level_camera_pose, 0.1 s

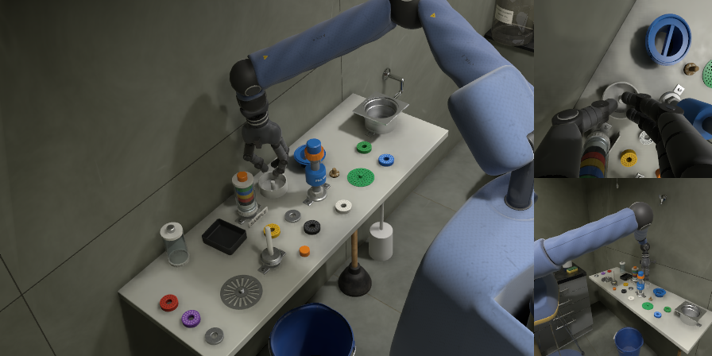R -111 1266 1437, 10 99 7, 97 -8 -21, 9, tips 0 -20 177, 15 6 176, -15 17 179. Camera 1350, -6 67 74, 100 10 0
R472816609510599507597492479009t500500500i500500500m500500500

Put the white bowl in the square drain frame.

R473821609510599509597492479009
